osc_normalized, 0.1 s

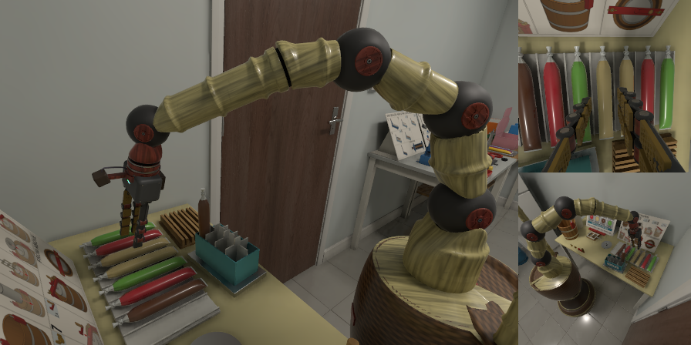R 767 139 131, 24 -5 -97, 76 -61 22, 37. Base. Camera 392 662 540, 15 -92 -37, -98 -19 7

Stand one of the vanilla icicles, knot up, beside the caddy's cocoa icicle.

[0.030, 0.022, -0.056, -0.058, 0.015, -0.017, 0.43, 0.000, 0.000, 0.000]
